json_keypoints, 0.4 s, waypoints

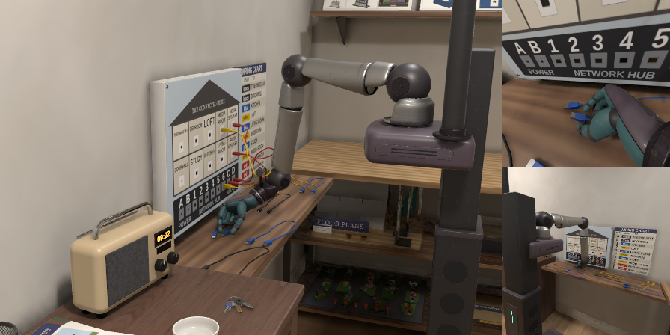R 573 22 14, 4 69 -72, 100 -6 0, 14, tips 15 26 125, 15 67 126, 6 44 75, -10 40 66, -22 39 60. Base. Camera -43 1598 624, 31 -92 -24, -95 -33 1
{"arm": {"points": [567.4, -61.0, 100.8, 555.4, 22.7, 14.0, 589.7, 20.6, 14.0], "thumb": [15.3, 26.3, 124.6], "index": [15.4, 67.4, 125.8], "middle": [6.4, 43.9, 74.5], "ring": [-9.7, 40.3, 66.4], "little": [-21.6, 39.2, 59.9]}, "base": [0.0, 0.0, 0.000]}

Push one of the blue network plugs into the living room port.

{"arm": {"points": [567.3, -60.7, 100.3, 561.8, 22.6, 13.5, 583.3, 21.3, 13.5], "thumb": [14.8, 34.9, 124.7], "index": [15.4, 56.4, 126.0], "middle": [6.3, 43.8, 74.7], "ring": [-9.8, 40.2, 66.5], "little": [-20.9, 39.2, 59.7]}, "base": [-0.1, 0.0, 0.000]}
